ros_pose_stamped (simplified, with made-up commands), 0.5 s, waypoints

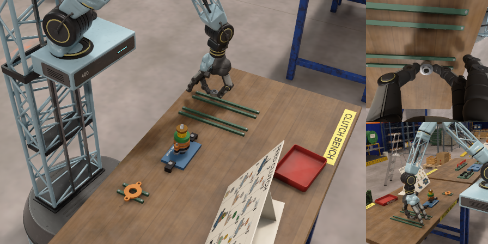R 490 323 57, -2 0 -100, -99 -12 2, 27, tips 0 -28 175, 30 95 177, 0 23 178, -30 95 177. Base. Camera 1298 -1073 1256, -43 63 -65, 82 58 1
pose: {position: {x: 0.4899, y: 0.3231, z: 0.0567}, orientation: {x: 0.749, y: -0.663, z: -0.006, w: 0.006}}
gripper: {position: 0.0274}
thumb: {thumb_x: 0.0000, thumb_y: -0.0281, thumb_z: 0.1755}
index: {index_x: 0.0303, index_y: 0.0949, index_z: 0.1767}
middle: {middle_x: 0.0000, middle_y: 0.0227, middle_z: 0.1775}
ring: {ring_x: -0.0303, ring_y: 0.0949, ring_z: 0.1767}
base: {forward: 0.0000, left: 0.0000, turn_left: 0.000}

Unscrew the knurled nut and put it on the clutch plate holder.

pose: {position: {x: 0.4894, y: 0.3273, z: 0.0271}, orientation: {x: 0.749, y: -0.663, z: -0.006, w: 0.006}}
gripper: {position: 0.0124}
thumb: {thumb_x: 0.0000, thumb_y: -0.0187, thumb_z: 0.1727}
index: {index_x: 0.0303, index_y: 0.0948, index_z: 0.1768}
middle: {middle_x: 0.0000, middle_y: 0.0069, middle_z: 0.1718}
ring: {ring_x: -0.0303, ring_y: 0.0948, ring_z: 0.1767}
base: {forward: -0.0001, left: 0.0000, turn_left: 0.000}
